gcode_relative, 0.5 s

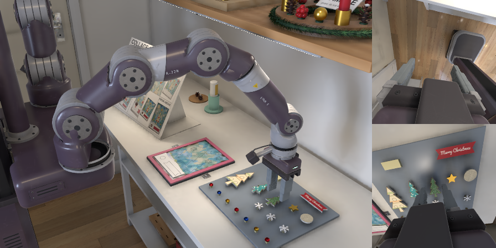R 516 -366 829, 0 0 -100, 0 -100 0, 41. L 110 447 902, 0 -1 -100, 0 -100 1, 94. Base. Camera -91 -960 1495, 42 77 -48, 87 -49 -3

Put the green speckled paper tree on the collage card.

T1 G91 G1 X-1.1 Y0.4 Z-17.5
